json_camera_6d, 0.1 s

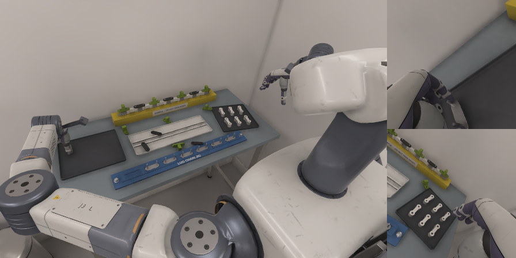R 323 -141 879, -8 74 67, -49 -61 62, 96, tips 15 -12 123, 21 106 124, 4 106 125, -13 107 122, -28 104 102. L -509 68 877, -8 74 67, 48 61 -63, 26, tips 15 -18 124, 15 -73 126, 7 -43 68, -10 -41 60, -22 -41 54. Base. Camera 712, 8 -74 -67
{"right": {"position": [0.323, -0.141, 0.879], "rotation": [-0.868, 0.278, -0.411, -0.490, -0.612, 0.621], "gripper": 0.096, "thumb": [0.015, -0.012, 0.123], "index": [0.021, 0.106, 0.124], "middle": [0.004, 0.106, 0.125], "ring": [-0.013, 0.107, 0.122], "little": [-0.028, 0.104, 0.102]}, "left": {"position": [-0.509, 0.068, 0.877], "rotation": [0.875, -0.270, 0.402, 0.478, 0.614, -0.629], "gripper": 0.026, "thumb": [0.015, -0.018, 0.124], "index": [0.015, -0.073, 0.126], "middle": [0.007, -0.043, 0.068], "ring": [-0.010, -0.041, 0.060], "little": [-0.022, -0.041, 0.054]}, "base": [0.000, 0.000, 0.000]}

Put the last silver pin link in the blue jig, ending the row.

{"right": {"position": [0.323, -0.141, 0.879], "rotation": [-0.868, 0.278, -0.411, -0.490, -0.612, 0.621], "gripper": 0.096, "thumb": [0.015, -0.012, 0.123], "index": [0.021, 0.106, 0.124], "middle": [0.004, 0.106, 0.125], "ring": [-0.013, 0.107, 0.122], "little": [-0.028, 0.104, 0.102]}, "left": {"position": [-0.489, 0.066, 0.866], "rotation": [0.903, -0.240, 0.356, 0.424, 0.624, -0.656], "gripper": 0.011, "thumb": [0.016, -0.024, 0.123], "index": [0.016, -0.067, 0.125], "middle": [0.007, -0.043, 0.068], "ring": [-0.010, -0.041, 0.060], "little": [-0.021, -0.041, 0.054]}, "base": [0.000, 0.000, 0.000]}
